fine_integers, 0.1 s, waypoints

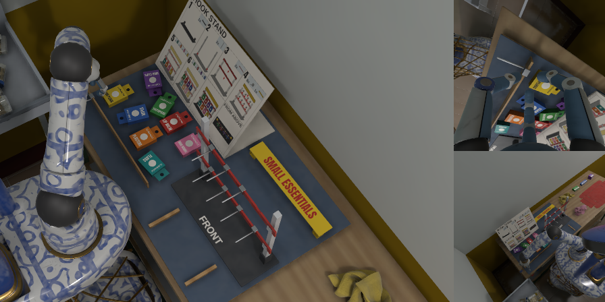R 316 412 82, 7 0 -100, 100 0 7, 32, tips 0 -24 146, 21 12 146, -21 12 146. Base. Camera 10 -685 1674, 30 38 -87, 84 -54 5
31593,41175,8245,21812,21862,771,3221,0,-2418,14637,2095,1155,14619,-2100,1207,14635,0,0,0

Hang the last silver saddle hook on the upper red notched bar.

31733,41310,5589,21817,21891,807,3230,0,-2425,14636,2107,1154,14615,-2110,1206,14630,89,-63,0
